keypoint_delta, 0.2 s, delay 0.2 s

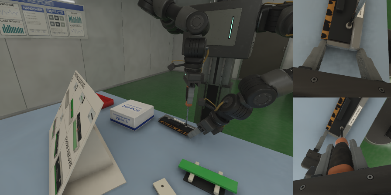R 181 236 588, 0 100 0, 8 0 100, 29. L 212 374 549, -42 79 45, 73 0 68, 58. Base. Camera 392, 0 36 93, 100 0 0

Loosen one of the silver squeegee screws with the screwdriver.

R498503499522500536482500464 L500500500492500494507500507 B500500500
